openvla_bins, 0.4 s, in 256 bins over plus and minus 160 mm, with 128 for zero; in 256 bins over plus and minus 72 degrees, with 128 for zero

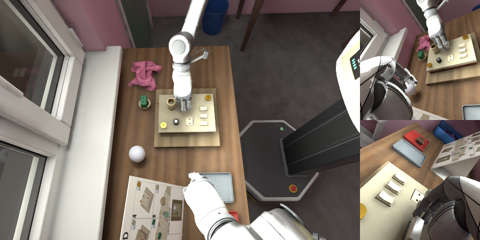R 25 -78 871, 3 37 93, -2 93 -37, 35, tips 14 25 134, 26 76 135, 7 76 135, -11 47 60. L 61 196 547, 3 37 93, 50 80 -33, 74, tips 9 10 133, 16 -112 134, 6 -47 80, -11 -43 71. Base. Camera 871, -3 -37 -93

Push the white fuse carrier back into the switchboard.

129 131 134 128 128 128 48 129 134 125 127 125 127 128 125 127 128 128 128 128 128 128 128 128 128 182 128 128 128 128 128 128 128 128 128 128 128 128 128 128 128
